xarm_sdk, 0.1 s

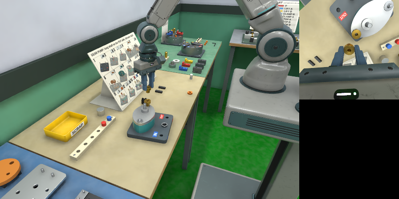R 493 132 146, 0 0 -100, 43 90 0, 26. Base. Camera 177 831 550, 34 -78 -52, -92 -40 0
arm.set_servo_cartesian([492.8, 131.5, 145.6, -180.0, 0.1, 154.3])
arm.set_gripper_position(204)
base.move(0.0, 0.0, 0.0)

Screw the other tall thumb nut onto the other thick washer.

arm.set_servo_cartesian([479.5, 194.6, 146.5, -180.0, 0.1, 171.3])
arm.set_gripper_position(136)
base.move(-0.1, 0.0, 0.0)
